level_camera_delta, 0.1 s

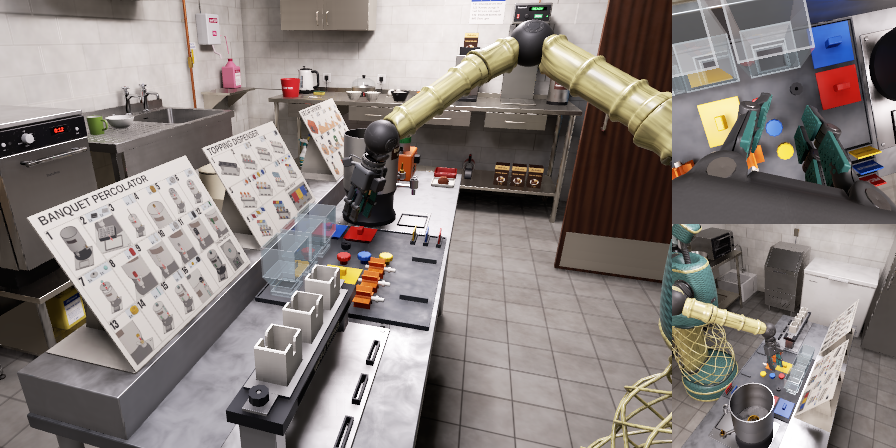R 62 454 1213, -23 95 23, 72 1 69, 42. Base. Camera 614, 0 38 93, 100 0 0

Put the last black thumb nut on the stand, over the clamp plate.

R498534530502495501500 B500500500
